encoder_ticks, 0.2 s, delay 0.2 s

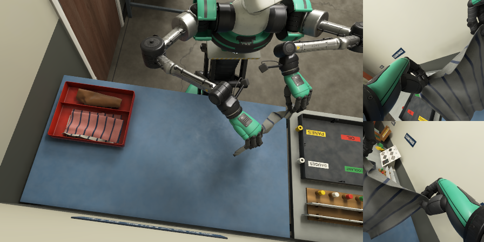R joints 102 48 -79 94 90 -45 8, 590 -72 1259, 32 29 -90, 66 61 44, 0, tips 14 45 121, 21 54 125, 4 56 124, -12 51 122, -28 53 109. L joints 126 36 -96 121 59 -104 100, 471 97 1260, 40 16 -90, -83 -35 -43, 0, tips 17 -45 122, 20 -57 125, 3 -56 124, -13 -52 122, -28 -54 109. Torso joints 326. Base. Camera 824 -394 2083, -35 8 -93, 5 100 7
3209,2591,1148,3122,3076,1540,2136,0,14,45,121,21,54,125,4,56,124,-12,51,122,-28,53,109,3483,2452,959,3426,2719,870,3181,0,17,-45,122,20,-57,125,3,-56,124,-13,-52,122,-28,-54,109,326,0,0,2048

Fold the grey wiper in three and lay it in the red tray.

3209,2592,1148,3123,3076,1540,2136,0,17,55,117,20,45,121,4,54,123,-13,51,122,-28,53,109,3483,2452,959,3426,2719,869,3181,0,19,-66,110,20,-42,118,4,-50,121,-13,-52,122,-28,-55,109,326,0,0,2048
